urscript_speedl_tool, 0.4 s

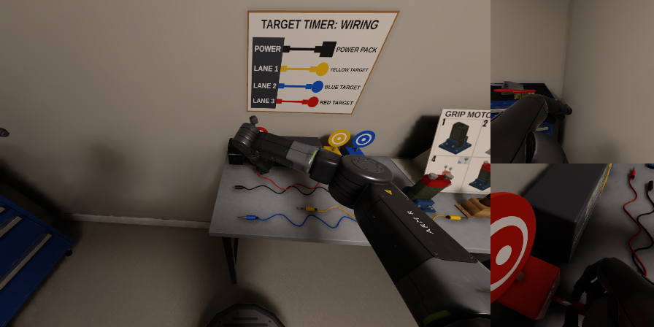R 50 475 511, -28 87 40, 95 32 -3, 1, tips 17 36 106, 19 59 107, 6 45 64, -10 43 57, -22 42 51. L -479 127 249, -16 60 78, 93 36 -9, 96, tips 15 12 123, 21 -106 124, 4 -106 125, -13 -107 122, -28 -104 102. Base. Head 0 38. Camera 503, 0 67 74, 100 0 0

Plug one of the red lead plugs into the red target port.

speedl(in_tool([0.021, 0.000, 0.009, 0.00, 0.00, 0.00]), a=5) # right
rq_move(255) # right
set_thumb([0.000, 0.000, 0.000]) # right
set_index([0.000, 0.000, 0.000]) # right
set_middle([0.000, 0.000, 0.000]) # right
set_ring([-0.002, 0.000, -0.002]) # right
set_little([0.000, 0.000, 0.000]) # right
speedl(in_tool([-0.001, 0.000, -0.002, 0.00, 0.00, 0.00]), a=5) # left
rq_move(0) # left
set_thumb([0.000, 0.000, 0.000]) # left
set_index([0.000, 0.000, 0.000]) # left
set_middle([0.000, 0.000, 0.000]) # left
set_ring([0.000, 0.000, 0.000]) # left
set_little([0.000, 0.000, 0.000]) # left
set_base([0.000, 0.000, 0.000])
set_head([0.00, 0.00])
